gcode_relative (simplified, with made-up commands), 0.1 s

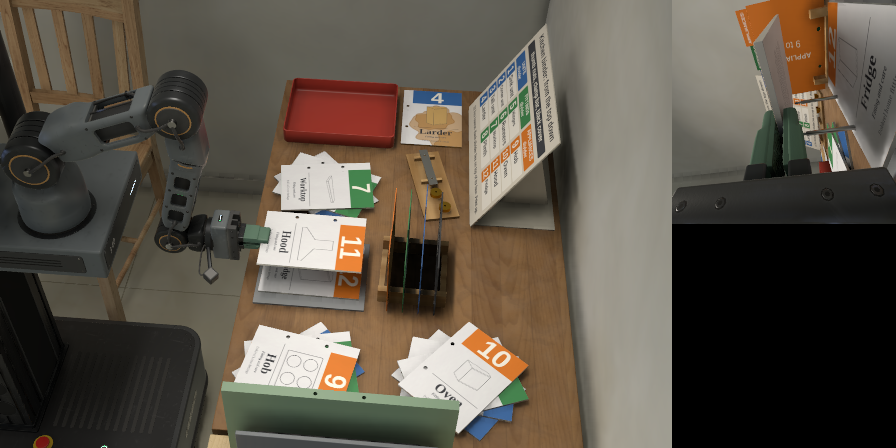R 485 2 98, 100 -1 0, 0 0 -100, 4. Base. Camera 741 -1237 1464, -6 69 -73, 100 9 0

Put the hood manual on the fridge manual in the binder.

G91 G1 X-0.4 Y-0.3 Z-3.8 A0.0 B-0.2 C0.0 S0.1
